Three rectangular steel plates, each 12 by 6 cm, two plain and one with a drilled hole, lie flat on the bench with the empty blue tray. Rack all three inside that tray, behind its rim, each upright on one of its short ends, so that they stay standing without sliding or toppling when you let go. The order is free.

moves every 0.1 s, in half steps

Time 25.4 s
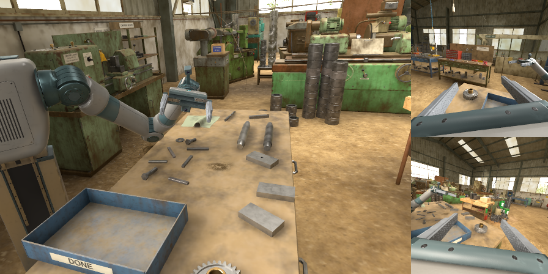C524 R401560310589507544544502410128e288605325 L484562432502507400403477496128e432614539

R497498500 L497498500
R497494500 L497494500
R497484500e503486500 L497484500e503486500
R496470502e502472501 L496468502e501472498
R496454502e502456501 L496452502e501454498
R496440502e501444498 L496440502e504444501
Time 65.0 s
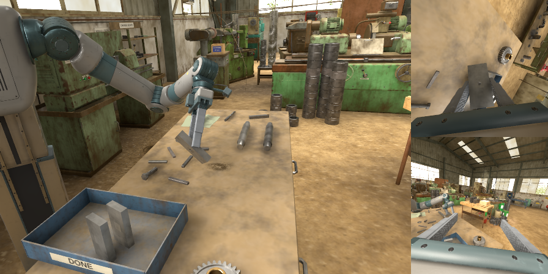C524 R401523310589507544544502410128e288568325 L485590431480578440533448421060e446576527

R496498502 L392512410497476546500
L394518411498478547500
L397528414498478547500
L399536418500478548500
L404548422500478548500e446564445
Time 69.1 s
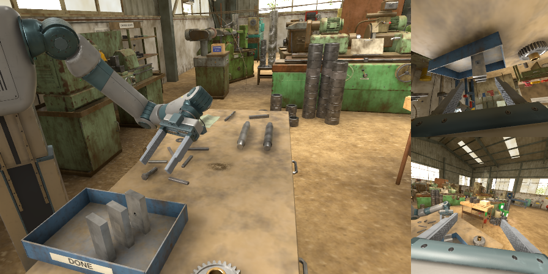C524 R401523310589507544544502410128e288568325 L459595415450553431581500441092e436589518

hold
hold
hold
hold
hold
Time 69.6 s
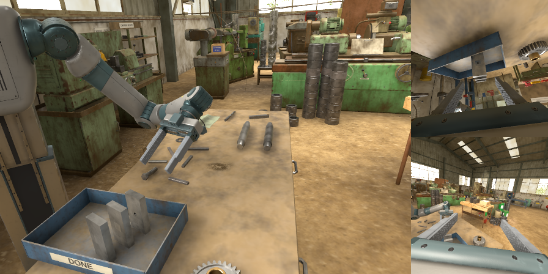C524 R401523310589507544544502410128e288568325 L459595415450553431581500441092e436589518

hold
hold
hold
hold
hold
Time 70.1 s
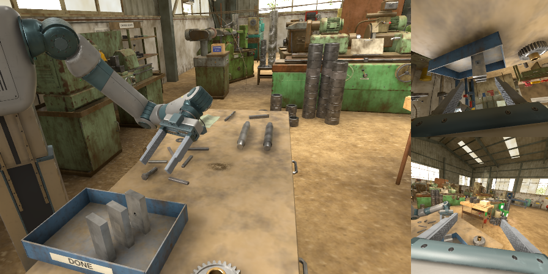C524 R401523310589507544544502410128e288568325 L459595415450553431581500441092e436589518

done
